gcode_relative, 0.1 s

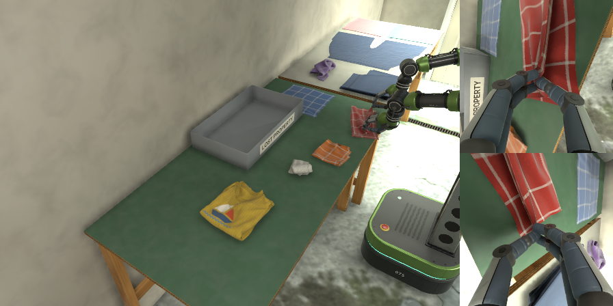R 396 -78 36, 66 19 -73, 75 -5 66, 0, tips 0 -2 145, 12 3 146, -12 5 147. L 361 132 35, 71 -19 -67, -70 -15 -70, 0, tips 0 8 146, 12 -5 147, -12 -4 147. Base. Camera 31 1598 1004, 48 -61 -62, -80 -59 -4

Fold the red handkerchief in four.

T1 G91 G1 X-1.6 Y-0.1 Z-1.0
T2 G91 G1 X-1.1 Y-0.2 Z-0.9 A0.3 B-0.1 C-0.2 S0.0
